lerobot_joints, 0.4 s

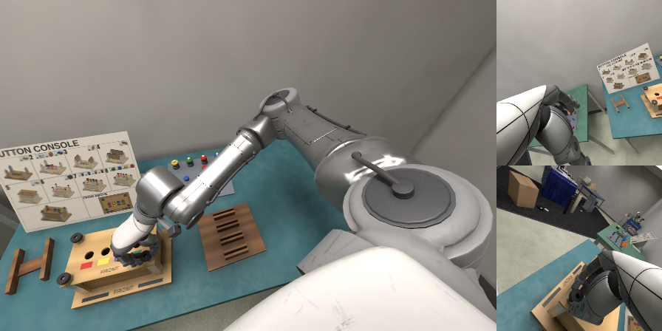R joints 66 42 -89 128 45 -46 30, 443 43 952, 0 -1 -100, 16 99 -1, 18, tips 15 32 134, 25 66 135, 6 66 135, -11 47 60. L joints -14 87 69 124 102 -105 30, 367 531 1380, 0 0 -100, -100 0 0, 104, tips 9 10 133, 25 -112 135, 7 -113 135, -11 -113 131. Torso joints 818. Base. Head -38 47. Camera 117 -47 1517, 53 -42 -73, -62 -79 0
{"right_j1.pos": 65.7, "right_j2.pos": 41.8, "right_j3.pos": -89.5, "right_j4.pos": 127.9, "right_j5.pos": 45.2, "right_j6.pos": -45.5, "right_j7.pos": 29.9, "right_grip.pos": 18, "right_thumb_x.pos": 15.4, "right_thumb_y.pos": 31.6, "right_thumb_z.pos": 134.0, "right_index_x.pos": 25.4, "right_index_y.pos": 66.2, "right_index_z.pos": 135.2, "right_middle_x.pos": 6.2, "right_middle_y.pos": 66.1, "right_middle_z.pos": 134.8, "right_ring_x.pos": -10.8, "right_ring_y.pos": 46.9, "right_ring_z.pos": 60.3, "left_j1.pos": -13.5, "left_j2.pos": 87.3, "left_j3.pos": 68.5, "left_j4.pos": 123.7, "left_j5.pos": 101.6, "left_j6.pos": -104.8, "left_j7.pos": 30.4, "left_grip.pos": 100, "left_thumb_x.pos": 8.8, "left_thumb_y.pos": 9.9, "left_thumb_z.pos": 133.1, "left_index_x.pos": 24.9, "left_index_y.pos": -112.5, "left_index_z.pos": 134.8, "left_middle_x.pos": 6.5, "left_middle_y.pos": -112.6, "left_middle_z.pos": 135.3, "left_ring_x.pos": -11.4, "left_ring_y.pos": -113.3, "left_ring_z.pos": 131.3, "t1.pos": 818.3, "forward.pos": 0.0, "left.pos": 0.0, "turn_left.pos": 0.0, "pan.pos": -38.1, "tilt.pos": 47.0}

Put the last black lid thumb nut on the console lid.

{"right_j1.pos": 64.7, "right_j2.pos": 41.5, "right_j3.pos": -89.8, "right_j4.pos": 127.1, "right_j5.pos": 44.4, "right_j6.pos": -45.1, "right_j7.pos": 29.4, "right_grip.pos": 3, "right_thumb_x.pos": 15.0, "right_thumb_y.pos": 52.0, "right_thumb_z.pos": 126.8, "right_index_x.pos": 23.9, "right_index_y.pos": 55.2, "right_index_z.pos": 131.4, "right_middle_x.pos": 5.9, "right_middle_y.pos": 57.8, "right_middle_z.pos": 131.1, "right_ring_x.pos": -10.8, "right_ring_y.pos": 46.2, "right_ring_z.pos": 60.4, "left_j1.pos": -13.5, "left_j2.pos": 87.4, "left_j3.pos": 68.5, "left_j4.pos": 123.6, "left_j5.pos": 101.6, "left_j6.pos": -104.7, "left_j7.pos": 30.4, "left_grip.pos": 100, "left_thumb_x.pos": 8.8, "left_thumb_y.pos": 9.9, "left_thumb_z.pos": 133.1, "left_index_x.pos": 24.9, "left_index_y.pos": -112.5, "left_index_z.pos": 134.8, "left_middle_x.pos": 6.5, "left_middle_y.pos": -112.6, "left_middle_z.pos": 135.3, "left_ring_x.pos": -11.4, "left_ring_y.pos": -113.3, "left_ring_z.pos": 131.3, "t1.pos": 818.3, "forward.pos": 0.0, "left.pos": -0.1, "turn_left.pos": 0.0, "pan.pos": -38.0, "tilt.pos": 47.0}
